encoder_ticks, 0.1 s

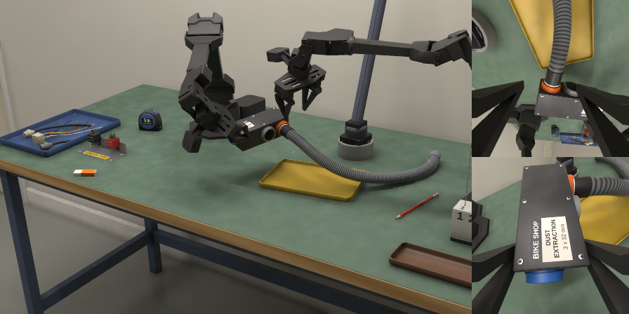R joints 36 32 76 35 109 58, 308 -156 131, -75 13 -65, 30 94 -16, 65. L joints 67 27 60 14 78 -30, 224 -46 192, -12 -32 -94, 99 -12 -8, 66. Camera 1547 964 777, -68 -62 -39, -66 75 -5
2454,2407,2911,2444,3284,2706,65,2815,2354,2735,2203,2939,1708,66

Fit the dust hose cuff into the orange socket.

2439,2360,2981,2456,3225,2751,60,2783,2283,2809,2211,2942,1675,66
